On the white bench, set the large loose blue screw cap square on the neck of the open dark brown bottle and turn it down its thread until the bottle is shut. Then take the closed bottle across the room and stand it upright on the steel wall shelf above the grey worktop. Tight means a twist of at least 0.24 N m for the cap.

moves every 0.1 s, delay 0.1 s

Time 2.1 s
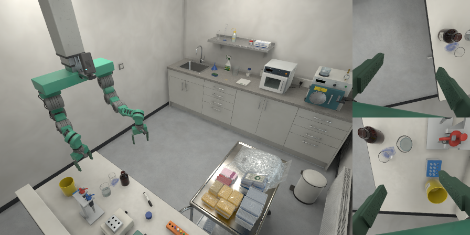C535 R336775497507600503461505408104e277742566 L426776559498600494409495459104e369737634

hold
B501501498
B504505493
B509511486
B514517478
B518522471
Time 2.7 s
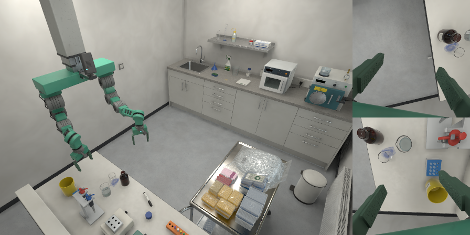C535 R336775497507600502458505409104e279742568 L427776556498600494408495461104e375737632

B522526464
B526530458
B531535452
B534539447
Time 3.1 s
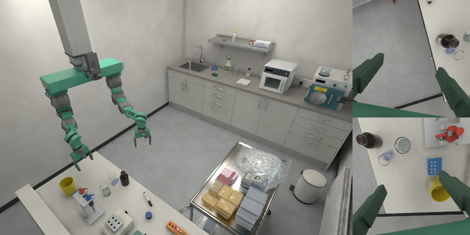C535 R336775496507600502448505415104e289742574 L433776545497600494404495472104e391737626

B538542442
B541545437
B543547433
B545549430
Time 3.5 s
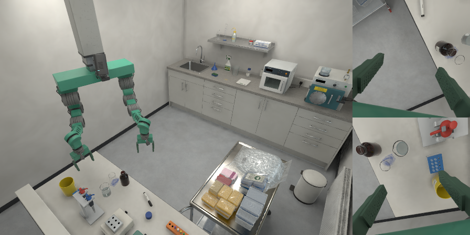C535 R337775495507600500434505425104e304742581 L441776526496600495401495490104e414737613

B547551428
B548553426
B549553425
B550554423
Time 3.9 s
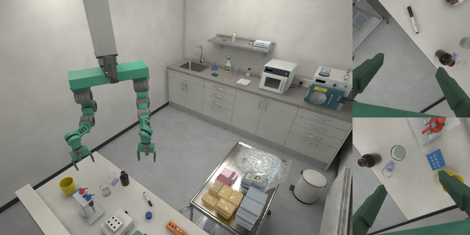C535 R337775495507600499419505441104e323742585 L445776502495600496401495512104e438737592

B550554424
B549554425
B548552427
B546550429
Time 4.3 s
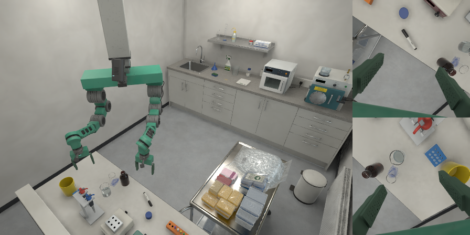C535 R337775494507600497408505461104e344742584 L444776476494600497406495534104e457737565

B544547433
B541545436
B538542441
B535539445
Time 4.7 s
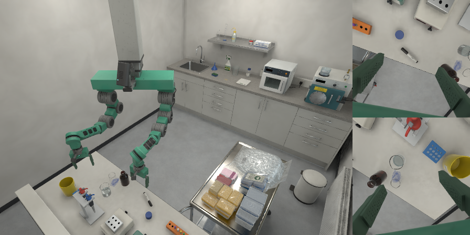C535 R336775492506600496402505480104e361742580 L437776454494600498415495552104e468737539

B531536451
B527532456
B523527463
B519522469
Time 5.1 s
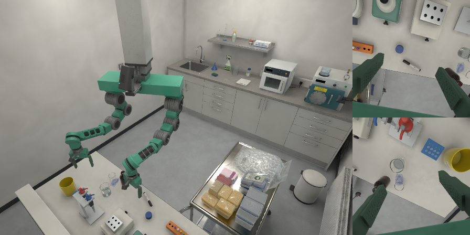C535 R336775492505600495400505495104e372742576 L430776439494600499423495564104e473737521

B515518476
B510513483
B506507490
hold
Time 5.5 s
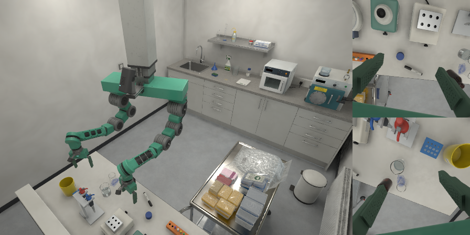C535 R335775492505600495400505501104e376742573 L426776433493600500427495569104e474737513

hold
hold
hold
hold
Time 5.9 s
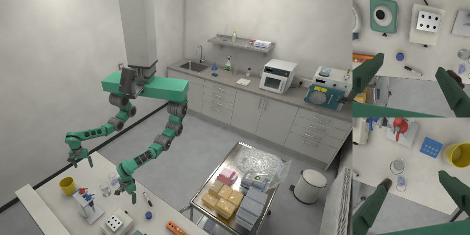C535 R335775492505600495400505501104e376742573 L426776433493600500428495569104e474737513

R509507505498502501500e507514510 L504507502500496500466e500499500
R520514510496505503500 L508515505500491500500
R531523517493507504500 L512523509501486499500
R535525518490509506500 L513525509501482499500
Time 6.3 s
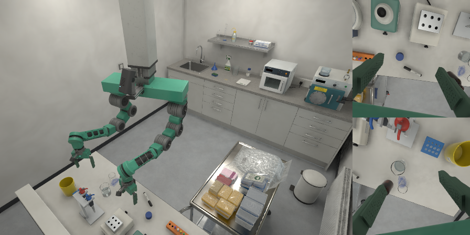C535 R341779495502600490400502506104e382750582 L428781434494600499422495562101e476740516

R538528520489512507500 L514529509501478499500
R539526520488513507500 L514529509500476499500
R538526519486514507500 L513527508500476499500
R538526519485515508500 L512527508501476499500
